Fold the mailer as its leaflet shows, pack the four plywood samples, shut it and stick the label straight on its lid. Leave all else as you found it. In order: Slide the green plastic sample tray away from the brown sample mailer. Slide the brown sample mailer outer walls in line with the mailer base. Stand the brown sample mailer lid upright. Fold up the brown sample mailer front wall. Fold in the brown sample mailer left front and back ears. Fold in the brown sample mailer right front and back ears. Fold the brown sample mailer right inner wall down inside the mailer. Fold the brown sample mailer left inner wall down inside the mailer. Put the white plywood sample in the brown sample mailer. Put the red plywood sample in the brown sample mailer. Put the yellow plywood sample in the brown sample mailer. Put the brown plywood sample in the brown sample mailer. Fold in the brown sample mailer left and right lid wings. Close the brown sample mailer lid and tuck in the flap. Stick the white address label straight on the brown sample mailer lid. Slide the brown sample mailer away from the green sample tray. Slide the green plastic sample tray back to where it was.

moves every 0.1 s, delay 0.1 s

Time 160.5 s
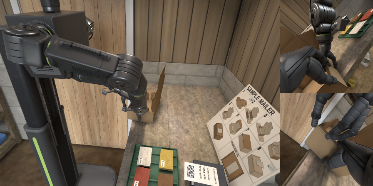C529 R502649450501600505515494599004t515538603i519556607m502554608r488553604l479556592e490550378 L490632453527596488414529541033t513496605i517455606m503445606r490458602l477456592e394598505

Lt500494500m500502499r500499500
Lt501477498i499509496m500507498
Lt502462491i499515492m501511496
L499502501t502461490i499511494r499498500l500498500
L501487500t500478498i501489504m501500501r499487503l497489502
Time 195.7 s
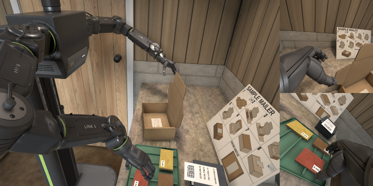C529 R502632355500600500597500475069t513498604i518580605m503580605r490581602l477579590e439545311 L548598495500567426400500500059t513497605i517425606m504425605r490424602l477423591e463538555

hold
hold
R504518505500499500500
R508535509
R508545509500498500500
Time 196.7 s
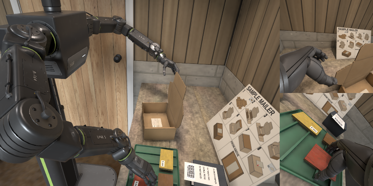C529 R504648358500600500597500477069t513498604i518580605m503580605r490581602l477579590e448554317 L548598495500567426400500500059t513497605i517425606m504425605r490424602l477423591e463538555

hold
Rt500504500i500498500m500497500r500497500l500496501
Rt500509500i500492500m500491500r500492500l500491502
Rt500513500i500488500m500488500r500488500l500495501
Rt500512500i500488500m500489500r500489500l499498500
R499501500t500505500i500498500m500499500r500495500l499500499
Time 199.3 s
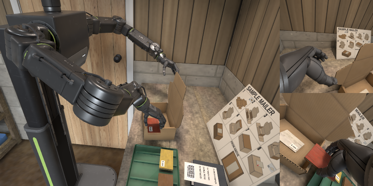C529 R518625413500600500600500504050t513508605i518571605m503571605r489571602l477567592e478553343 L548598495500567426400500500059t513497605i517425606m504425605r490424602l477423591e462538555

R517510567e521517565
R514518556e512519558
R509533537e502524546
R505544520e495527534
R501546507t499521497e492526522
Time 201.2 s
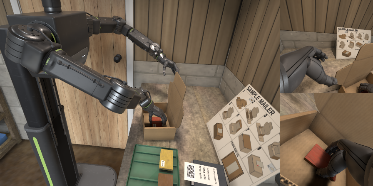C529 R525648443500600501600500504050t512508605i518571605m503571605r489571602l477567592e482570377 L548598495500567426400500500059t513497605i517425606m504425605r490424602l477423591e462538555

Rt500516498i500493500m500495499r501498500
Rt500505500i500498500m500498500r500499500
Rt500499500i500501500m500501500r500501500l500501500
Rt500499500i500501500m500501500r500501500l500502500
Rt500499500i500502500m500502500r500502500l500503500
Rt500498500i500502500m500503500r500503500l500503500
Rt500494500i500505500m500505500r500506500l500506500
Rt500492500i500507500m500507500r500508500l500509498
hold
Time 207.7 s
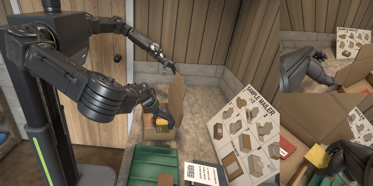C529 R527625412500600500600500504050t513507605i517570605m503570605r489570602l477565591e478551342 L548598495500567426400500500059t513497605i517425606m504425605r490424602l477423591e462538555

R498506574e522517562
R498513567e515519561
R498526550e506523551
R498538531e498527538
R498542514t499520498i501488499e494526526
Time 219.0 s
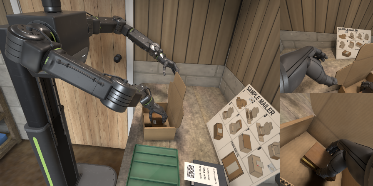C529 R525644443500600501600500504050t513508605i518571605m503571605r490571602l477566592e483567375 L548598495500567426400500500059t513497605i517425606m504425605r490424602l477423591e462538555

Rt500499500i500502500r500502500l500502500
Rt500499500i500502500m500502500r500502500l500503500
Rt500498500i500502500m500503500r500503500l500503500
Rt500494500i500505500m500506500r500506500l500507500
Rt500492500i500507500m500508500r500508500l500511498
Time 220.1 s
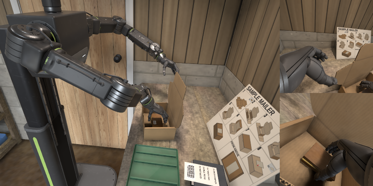C529 R525644443500600501600500504070t513498605i518580605m503581605r490581602l477582589e483567375 L548598495500567426400500500059t513497605i517425606m504425605r490424602l477423591e462538555

R499451499500500499500e510474487
R499435496502500498500e511466479
R499430493504499496500e508466474
R500431489507499493500e503468467
R501432485510498490500e498471462
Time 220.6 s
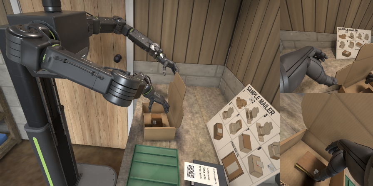C529 R526625443502600503600498504070t513498605i518580605m503581605r490581602l477582589e486557369 L548598495500567425400500500059t513497605i517425606m504425605r490424602l477423591e462538555

R502433482513498487500e493473458
R502433481514498486500e489476457
R502433481514498486500e486478459
R504435481514497486500e484480462
R511442483514497488500e485482469
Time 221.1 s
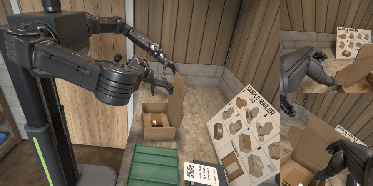C529 R528595436519596521598479505070t513498605i518580605m503581605r490581602l477582589e484546351 L548598495500567425400500500059t513497605i517425606m504425605r490424602l477423591e462538555

R521452485512498490500
R539469490509498494500
R551483494507498496500
R541494497e505497507
R522498498
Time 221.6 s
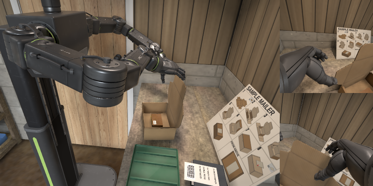C529 R540577432529588537594467504070t513498605i518580605m503581605r490581602l477582589e481540343 L547598495500567426400500500059t513497605i517425606m504425605r490424602l477423591e462538555

R505499498
hold
hold
hold
hold
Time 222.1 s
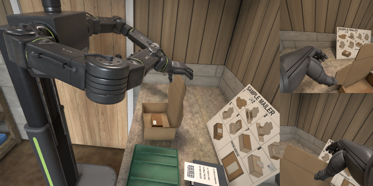C529 R546576432530587539594466504070t513498605i518580605m503581605r490581602l477582589e481539344 L547598495500567426400500500059t513497605i517425606m504425605r490424602l477423591e462538555

hold
R499500500
hold
hold
hold
R502508502t500505500i500494500m500495500r500495500l500495502 L497506490t500495500i500503500m500506500r500506500l500505501
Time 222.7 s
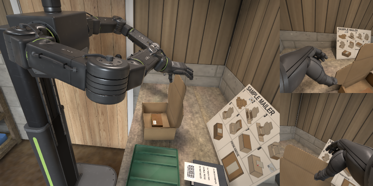C529 R546577432530587539594466504070t513498605i518580605m503581605r490581602l477582589e481540344 L548598495500567426400500500059t513497605i517425606m504425605r490424602l477423591e462538555

R505516506t500510500i500488500m500489500r500489500l500490503 L495513480501499500500t500489500i500509500m500511500r500511500l500511501
R507523509t500511500i500488500m500488500r500488500l500490502 L494519473501498500500t500488500i500510500m500512500r500512500l500512500
R507523509t500510500i500488500m500488500r500488500l500489501 L495520471500497499500t500490500i500510500m500505500r500505500l500503500
R504516505t500510500i500495500m500495500r500495500l500495500 L494520472500497499500t500497500i500505500m500504500r500504500l500503500
R501507502t500508500i500495500m500495500r500495500l500496500 L493519473t500501500i500502500m500501500
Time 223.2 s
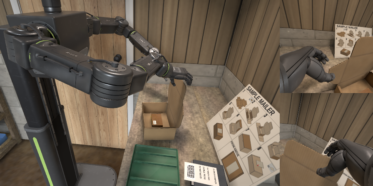C529 R549584436530587539594466504043t513510605i518565605m503566605r490566602l477568592e483544348 L547605486502567426400500498035t513485605i517436606m504436605r490436602l477433592e466539553

Rt500503500m500496500r500496500l500496500 L494513481501499500500t500496499i500504499m500503499
Rt500499500i500499500m500499500l500497500 Lt500498500i500501500m500501500l499500500
Rt500505499i500496500m500498500 Lt500495499i500503499m500502499l499500500
Rt500502500i500499500 Lt500501500i500499500m500500501
Rt500506499i500497499m500497499 Lt500501500
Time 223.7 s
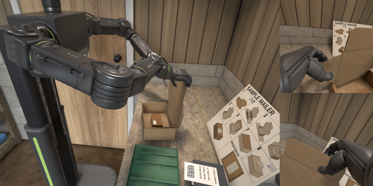C529 R549585436530587539594466504032t513517604i518561605m503563605r490562602l477564592e483546349 L546609480503568426400500496029t513482604i517440605m504439605r490438602l477436592e470541550

Rt500499500i500501500m500499500 Lm500499500
hold
hold
R498498498 L498498498
hold
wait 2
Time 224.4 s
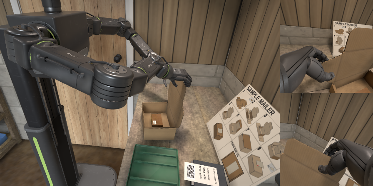C529 R549585436530587539594466504031t513517604i518561605m503561605r490562602l477564592e483546348 L546609480503568426400500496032t513483604i517439605m504438605r490438602l476436592e471541550

Rt500502500i500497500m500497500r500497500l500498500 Lt500498500i500503500m500502500r500503500l500502500
Rt500505500i500495500m500495500r500495500l500495500 Lt500495500i500505500m500504500r500505500l500504500
Ri500495500m500495500r500495500 Li500505500m500504500r500505500l501504500
Rt500504500i500495500m500495500r500495500l500495500 Lt500496500i500505500m500504500r500505500l500505500
Rt500504500i500495500m500495500r500495500l500495500 Lt500497500i500505500m500504500r500505500l500505500
Rt500504500i500495500m500495500r500495500l500495500 Lt500497500i500505500m500504500r500505500l500505500
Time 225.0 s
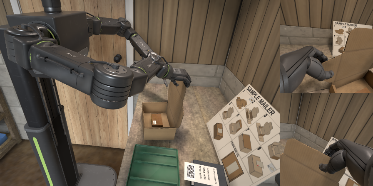C529 R549585436530587539594466504020t513522604i518555605m503555605r490556602l477558592e483546348 L545609480503568426400500496021t513478604i517445605m504443605r490444602l477442592e471541550

Rt500504500i500495500m500494500r500495500l500495500 Lt500497500i500505500m500504500r500505500l500506500
Rt500504500i500495500m500494500r500495500l500494500 Lt500496500i500505500m500504500r500505500l500506500
Rt500504500i500494500m500494500r500495500l500494500 Lt500496500i500505500m500504500r500505500l500506500
Rt500504500i500494500m500494500r500495500l500494500 Lt500496500i500506500m500504500r500505500l500506500
Rt500504500i500494500m500495500r500494500l500494500 Lt500496500i500506500m500504500r500505500l500506500
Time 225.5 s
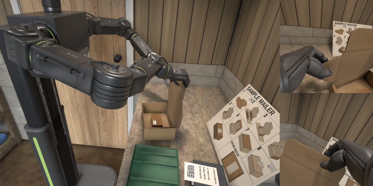C529 R549585436530587539594466504006t513528604i518547606m503546606r490548602l476549592e483546348 L546609480503568426400500496009t513473604i517452606m504449605r490452602l477450592e471541550

Rt500504500i500495499 Lt500496500i500505499m500504500r500505500l500505500
Rt500501499i500497499m500499499r500495500l501495500 Lt500496500i500501499m500504500
Rt500509497i499494497m500498498r500495500l501495500 Lt500496500m500504500
Rt501516494i499491497m500496498 Lt500501500m500505500
Rt502520492i499490496m501495498 Lt500496499i500504499m499500500r500501499l500502500
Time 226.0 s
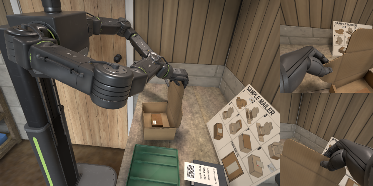C529 R549585436530587539594466504000t513530604i518543605m503542605r490540603l477542592e483546348 L545609480503568426400500496001t513469605i517455605m504455605r490457603l477456592e471541550

Rm501496498r501496498l501498499 Lt501488496i500508498m500501499r500503499
Ri498490496l501498499 Lt502481492i499510496m500502497
Rm500496498 Lt502481492i499511496r500503499
Ri499490496 Lt501481492i499512495m500504498r501504498l500502500
R499499499500501500500 L499499500t501482493
hold
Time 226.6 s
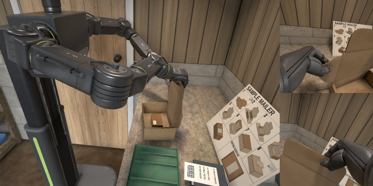C529 R549585436530587539594466504000t513531604i517543605m504541605r490539603l476541592e483545348 L546609480503568426400500496000t513467604i518456606m503456604r489458603l477458592e471541550

Lt501482492m500503499
hold
R497500499500500497500t501518493i498491496m500497498
R487502499500500486500t500516494i498492497r500498499 Lt501484494i497511496m501502499r500503499
R476504499500500474500t500515495i499493497m500498499 Lt501486494
R468508499500501465500t500514495e477550491 Lt500487495i498510496m500501499
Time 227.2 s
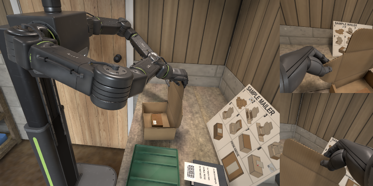C529 R548585436534586539592462504000t513531604i517543606m503541605r490539603l477541592e482547348 L546609480503567426400500496000t514467604i519456606m503456604r490458602l477460592e470541550

R467513499501501462500t500513495e474553495 Li500508497r501504498
R470518500501501463500r501497498e474551500 Lt501486495i500506497m500501500
R474523500501500467500t499511496e476546505
R480527500501500473500t499510497e480538508 Lm500501500
R486529500501500477500e485531511
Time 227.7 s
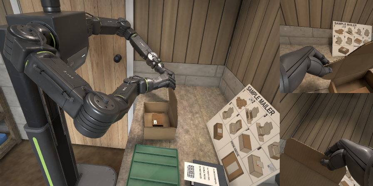C529 R537588435572557540561421503000t515533603i519545606m503542605r489540603l477541592e472567345 L545609480503568426400500497000t513469605i518458605m504456605r489456603l477460592e471541550

R491531500501500481500r501496498e490526515
R496531500501500482500i499493498r501496498l500498499e492523517 Lt501487495
R499530499501500483500i499495498e492524520 Li499508497
R502527500500500484500t500513495i499497499m501496498e491524522 Lt501488496
R501521500500500489500
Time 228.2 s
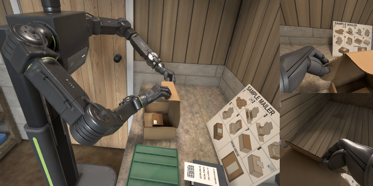C529 R534598435586531541533406501001t514530605i518542605m503544606r489545604l476542592e467578350 L546609480503568426400500496000t513467604i518456606m503456605r490458602l477460592e471541550

Rt502514495i500499499m501493497r501493497l500498499
hold
hold
Rt504514495i500499499l501497499
hold
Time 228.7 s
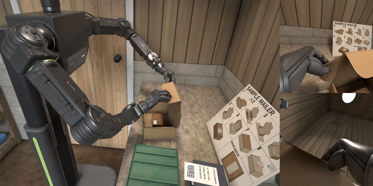C529 R534602435589520540521402502003t513529604i518542605m503547607r489548605l476544593e465582354 L545609480503568426400500496000t513467604i517456606m503456605r490458602l477460592e471541550

hold
R500500499500500500500
Rt505515495r501492496
Rr501491496
Lt500489496i500509497r500502499
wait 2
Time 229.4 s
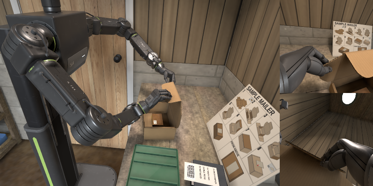C529 R534601435590519540520402502001t513530604i518542605m503546607r488546604l476543592e466582354 L546609480503567426400500496000t514467604i517456606m503456605r490458602l477460592e471541550

R499500499500500500500
Rt505514495l499499500
hold
Lt499489496i498510496r501503499
Rt504513496m500494497r502493497l500498499
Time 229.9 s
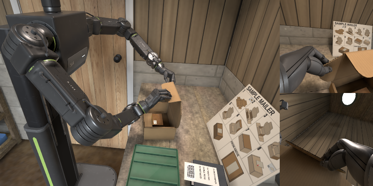C529 R534600435590518540519402503001t514530604i518542605m503545606r488546604l476543593e466582354 L546609480503567426400500496000t514467605i518456606m503456605r489458602l477460592e471541550

R500504499501500503500t502506499i499500500m500497499r501497499l500499500
R500508499502500505500t500499500i500501500m500501500r500501500l500501500
R499509499503500505500l500502500
R499508500502500504500t500499500i500502501m500501500r500501499
Rt501500499i500503500m500501499r500501499l500501499
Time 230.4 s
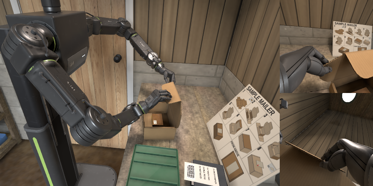C529 R534602435589521541522403501006t513526605i518543606m503548607r488549604l476545593e465582354 L545609480503567426400500496000t513467605i517456606m503456605r490458603l477460592e471541550

Rt501498499i500507501m501502499r500502499l501501499
R500502499t500492499i500516499m501511499r501507499l500516499
Rt499485499i500523497m501518498r501516498l501521499
Rt499483500i500527494m501521497r501516497l503524497
Rt499486500i499527493m501519496r502518496l501516499
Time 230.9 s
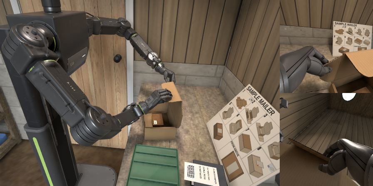C529 R534603435589522541524403501033t513516604i518561605m504563606r489563603l477563592e465583354 L546609480503567426400500496000t513467605i517456606m503456605r490458603l477460592e471541550

Rt500493501i500510500m500514497r502513497l500507500
Rt500499500i500498503m499501500r502508498l499501501
Ri500492504m499495502r500499501l499498501
Ri500494502m499493503r499494503l499498501
Rr498493503
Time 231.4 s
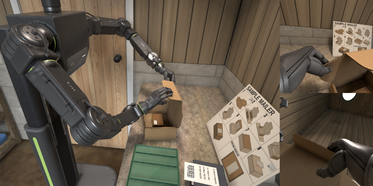C529 R534603435588522541524403501053t513508604i517573605m503574604r491577600l477574591e465583354 L546609480503568426400500496000t513467605i517456606m503456605r490458603l477460592e471541550

Rl500498501
R493498498
R485495495m500498500r500499500e488505490
R476490490501500502500l499500500e481505481
R469486485502499504500l500499500
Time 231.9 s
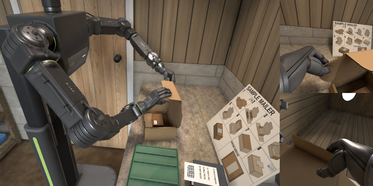C529 R532602434588523541525403501050t513508604i517571605m503571606r489571602l477572592e464583353 L546609480503567426400500497000t513468605i517457606m503456605r490458603l477460592e471541550

R473486477504499511500l500500499
R483488469507498520500
R497490461510498530500l500501500
R505492456512497536500m500501499l500501500e487463455
R509494454513496539500e489455456
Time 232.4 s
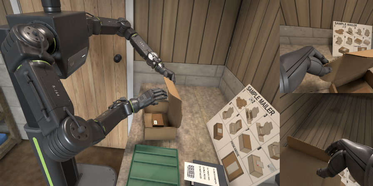C529 R525598422578543545551414495050t513508604i517571605m503570605r489571602l477573592e455579337 L546609480503567426400500497000t513468605i517457606m503456605r490458603l477460592e471541550

R510495453513496540500m500501500e491449459
R511495453513496540500e493446465
R513495454513497540500
R520498461513494538500
R530502470513491535500
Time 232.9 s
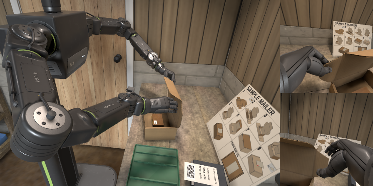C529 R530598403539571559591460488050t513508604i517571605m503571605r489571602l477573592e452558320 L546609480503568426400500496000t513468605i517457606m503456605r490458603l477460592e471541550

R544506482513487529500
R556508491514485524500
R550504494510488516500e561450544 Lm501500500e501502499
R531498495e537470531
Re513489512
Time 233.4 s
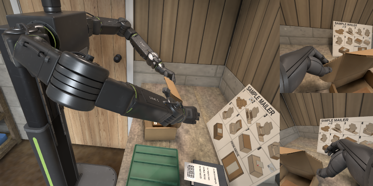C529 R548601398498566575600499503050t513508604i517571605m503571605r489571602l477573592e471534329 L546609480503567426400500496000t513468605i517457606m504456605r490458603l477460592e471541550

R498498499
hold
hold
hold
hold
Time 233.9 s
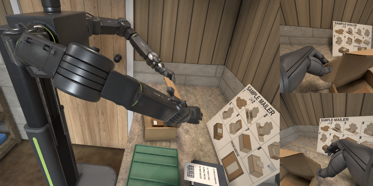C529 R549600398497567574600500504050t513508604i517571605m503571605r489571602l477573592e473531332 L545609480503568426400500496000t513468605i517457606m504456605r490458603l477460592e470541550

hold
R498500501
hold
R499500501
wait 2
R500508509t500502500i500498500m500499500r500499500l500499500
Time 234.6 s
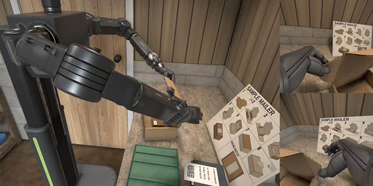C529 R549601398497567574600500504050t513508604i517571605m503571605r489571602l477573592e474531332 L546609480503568426400500496000t513468605i517457606m504456605r490458603l477460592e470541550

R501516518500499500500t500506500i500495500m500493500r500493500l500495500
R502522525i500495500m500490500r500495500l500495500
R502521525t500505500i500495500m500495500r500495500l500495500
R501515517t500504500i500495500m500495500r500495500l500495500
Rt500504500i500495500 Lm499502499r500502499
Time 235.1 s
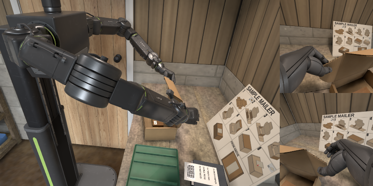C529 R550607405496567574600500505038t513513604i517566605m503563605r489566602l477567592e476538336 L546609480503568426400500496000t513468605i517457606m504456605r490458603l477460592e470541550

Rt500504500l500497500
Rt500509499i500496499m500497499
Rt500501500i500499500m501500500
Rt500506500i500497500m500499500
Rt500497501i500501501m500501501
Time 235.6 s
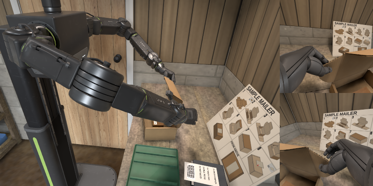C529 R550609407496567574600500505026t513520604i517559605m504560605r489561602l477563592e477540337 L546609480503568426400500496000t513468605i517457606m503456605r489458603l477460592e470541550

Rm500501500
hold
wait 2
Rt500506500i500494500m500495500r500495500l500495500
hold
Rt500506500i500494500m500495500r500494500l500495500
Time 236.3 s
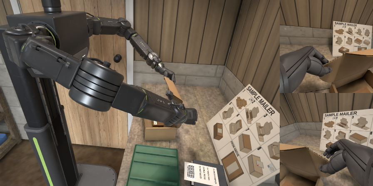C529 R550609407496567574600500505024t513521605i517557606m504558605r489559602l477560592e477540337 L546609480503568426400500496000t513468605i517457606m503456605r489458603l477460592e470541550

Rt500505500i500494500m500495500r500494500l500495500
Rt500505500i500494500m500495500r500494500l500495500
Rt500505500i500494500m500495500r500494500l500495500
Rt500506500i500493500m500495500r500494500l500495500
Rt500504500i500493500m500495500r500494500l500495500
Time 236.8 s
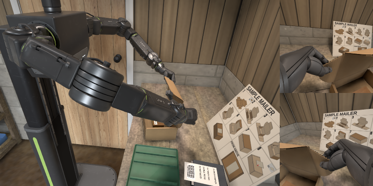C529 R550609407496567574600500505009t513528605i517548606m504551605r489550602l477553592e477540337 L546609480503568426400500496000t513468605i517457606m503456605r489458602l477460592e470541550

Rt500500499i500494499m500495500r500494500l500495500
Rm500495500r500495500l500495500
Rt500501499l500494500
Rt500511497i500496498m500499499r500495499l500493500
Rt501518494i500492497m500499498
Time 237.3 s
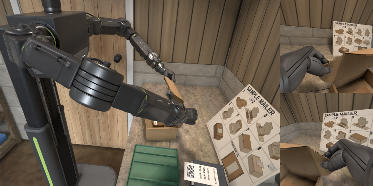C529 R550609407496567574600500505002t513529604i517543606m504544605r489542603l477544592e477540337 L546609480503568426400500496000t513468605i517457606m503456605r489458602l477460592e470541550

Rt502522492i499489496m500498498r500497500
Rt502519492i498488495r501497499
Rt502518493r501495498
Rt501515495i500489496 Lt499490496m501500499
Rt501513495i502491496m500499499 Li500508497m501500500r500501499
